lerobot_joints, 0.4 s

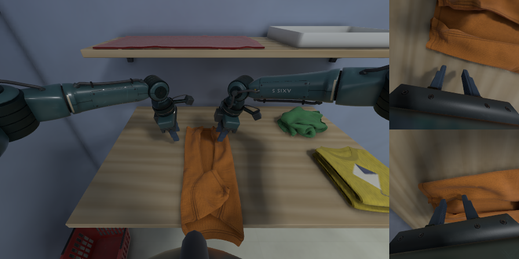R joints 106 25 -116 81 -74 59 -41, 567 -99 831, 18 17 -97, -98 -1 -18, 37. L joints 96 25 -101 79 95 -68 -35, 569 71 831, 19 -19 -96, -98 -3 -18, 38. Torso joints 265. Base. Head 0 38. Camera 116 0 1206, 79 0 -62, 0 -100 0
{"right_j1.pos": 105.9, "right_j2.pos": 25.2, "right_j3.pos": -116.4, "right_j4.pos": 81.2, "right_j5.pos": -73.9, "right_j6.pos": 59.3, "right_j7.pos": -40.7, "right_grip.pos": 34, "left_j1.pos": 95.9, "left_j2.pos": 24.6, "left_j3.pos": -100.6, "left_j4.pos": 79.3, "left_j5.pos": 94.7, "left_j6.pos": -67.6, "left_j7.pos": -35.0, "left_grip.pos": 34, "t1.pos": 265.1, "forward.pos": 0.0, "left.pos": 0.0, "turn_left.pos": 0.0, "pan.pos": -0.1, "tilt.pos": 38.0}

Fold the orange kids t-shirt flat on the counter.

{"right_j1.pos": 104.2, "right_j2.pos": 21.2, "right_j3.pos": -116.3, "right_j4.pos": 77.9, "right_j5.pos": -75.3, "right_j6.pos": 57.6, "right_j7.pos": -38.7, "right_grip.pos": 34, "left_j1.pos": 94.8, "left_j2.pos": 22.6, "left_j3.pos": -100.9, "left_j4.pos": 77.1, "left_j5.pos": 93.3, "left_j6.pos": -66.6, "left_j7.pos": -37.6, "left_grip.pos": 34, "t1.pos": 265.1, "forward.pos": 0.0, "left.pos": -0.1, "turn_left.pos": 0.0, "pan.pos": -0.1, "tilt.pos": 37.9}
